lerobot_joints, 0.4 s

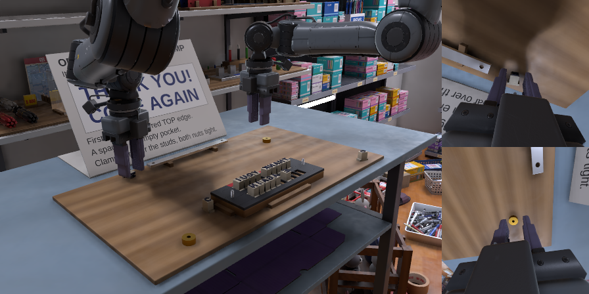R joints 2 -2 4 91 -42 -93 -51, 430 -207 877, 0 0 -100, 100 -3 0, 28. L joints 25 9 -24 61 -61 -70 -88, 489 149 833, 0 0 -100, -23 97 0, 32. Torso joints 594. Base. Camera -245 574 1177, 68 -65 -34, -70 -72 -3
{"right_j1.pos": 2.2, "right_j2.pos": -2.1, "right_j3.pos": 4.1, "right_j4.pos": 90.5, "right_j5.pos": -41.7, "right_j6.pos": -93.2, "right_j7.pos": -50.7, "right_grip.pos": 30, "left_j1.pos": 24.5, "left_j2.pos": 8.9, "left_j3.pos": -23.6, "left_j4.pos": 60.6, "left_j5.pos": -61.0, "left_j6.pos": -70.3, "left_j7.pos": -88.4, "left_grip.pos": 34, "t1.pos": 594.5, "forward.pos": 0.0, "left.pos": 0.0, "turn_left.pos": 0.0}

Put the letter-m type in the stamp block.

{"right_j1.pos": 2.1, "right_j2.pos": -2.1, "right_j3.pos": 4.1, "right_j4.pos": 90.6, "right_j5.pos": -41.7, "right_j6.pos": -93.2, "right_j7.pos": -50.7, "right_grip.pos": 30, "left_j1.pos": 24.0, "left_j2.pos": 6.2, "left_j3.pos": -15.8, "left_j4.pos": 64.6, "left_j5.pos": -72.7, "left_j6.pos": -77.6, "left_j7.pos": -82.0, "left_grip.pos": 34, "t1.pos": 594.4, "forward.pos": 0.0, "left.pos": 0.0, "turn_left.pos": 0.0}
